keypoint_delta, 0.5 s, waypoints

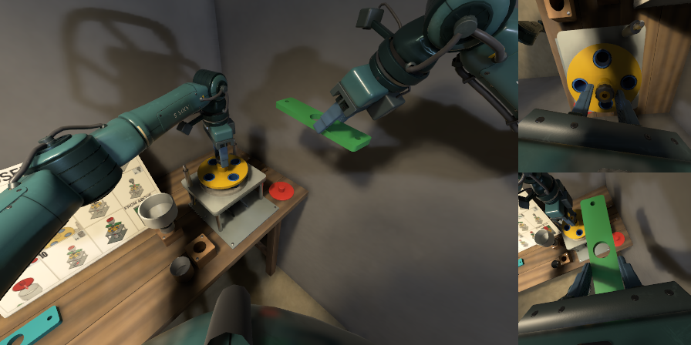R 134 192 355, -33 84 44, 82 1 58, 47. L -110 381 485, 0 100 1, -47 -1 88, 40. Base. Camera 578, 0 67 74, 100 0 0

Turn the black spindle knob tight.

R500500500509499506491499494 L500500501499499481501499516 B500500500
